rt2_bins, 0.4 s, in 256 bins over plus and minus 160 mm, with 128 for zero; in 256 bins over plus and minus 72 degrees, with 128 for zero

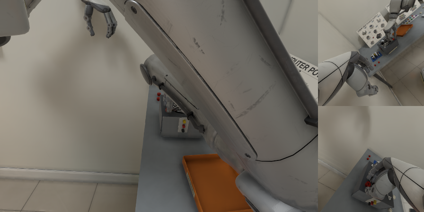R 467 -132 113, 2 3 -100, 80 60 4, 22, tips 15 31 134, 26 70 135, 7 70 135, -11 44 71. L 502 256 270, 0 0 -100, -56 83 0, 49, tips 13 -18 134, 25 -84 135, 6 -84 135, -11 -84 131. Base. Camera -1 -447 438, 69 52 -50, 63 -77 7

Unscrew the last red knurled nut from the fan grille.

0 128 128 128 128 128 47 200 128 128 128 128 128 128 128 128 128 128 128 128 128 129 128 128 128 128 133 128 128 128 128 128 128 128 128 128 128 128 128 128 128 128
